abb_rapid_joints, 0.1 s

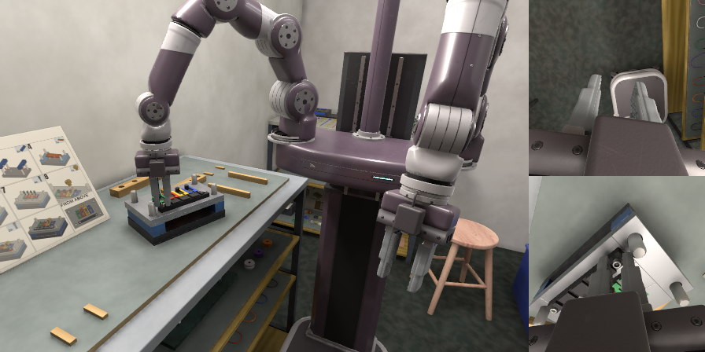R joints 38 20 34 99 -1 28 -77, 340 -411 112, -1 0 -100, 64 -77 -1, 14. L joints -7 21 14 121 11 11 -22, 424 134 149, 21 -6 -98, -32 -95 -1, 36. Torso joints 781. Base. Camera 880 113 462, -84 -39 -36, -43 90 3
T_ROB_R: MoveAbsJ [38.2,19.8,33.9,98.6,-0.9,28.3,-77.5], vmax, fine, tool0;
T_ROB_R: g_MoveTo 14.5;
T_ROB_L: MoveAbsJ [-7.2,21.3,14.2,121.0,11.2,11.1,-22.1], vmax, fine, tool0;
T_ROB_L: g_MoveTo 36.4;
Set_torso [781.2];
Set_base [0.0,0.0,0.0];

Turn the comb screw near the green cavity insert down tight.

T_ROB_R: MoveAbsJ [38.4,19.6,34.0,99.0,-0.6,27.6,-106.8], vmax, fine, tool0;
